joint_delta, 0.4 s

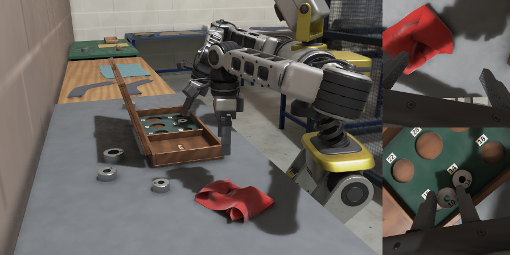R joints 108 41 -106 126 73 -83 101, 422 -148 84, 41 -11 -91, -25 -97 1, 31. L joints 120 76 -105 129 -75 97 -127, 321 290 132, 0 0 -100, 0 -100 0, 110. Torso joints 357. Base. Camera 394 1138 470, 1 -94 -34, -100 0 -2

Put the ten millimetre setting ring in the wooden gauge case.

R491427519498511479567490 L500500500500500499500500
